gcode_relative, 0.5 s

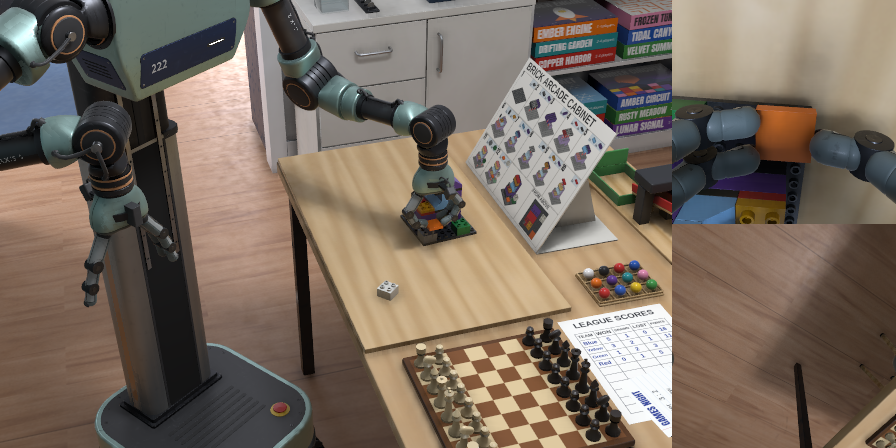R 349 -359 325, 0 0 -100, 0 100 0, 126, tips 0 -75 146, 12 74 147, -12 74 147. L 416 358 65, 2 2 -100, -50 -87 -3, 25, tips 0 22 129, 12 -20 131, -12 -20 131. Base. Camera 1311 -993 1107, -55 64 -54, 77 64 -3

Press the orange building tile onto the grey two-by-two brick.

T2 G91 G1 X-14.7 Y3.7 Z-6.1 A0.2 B-0.2 C-0.5 S10.4
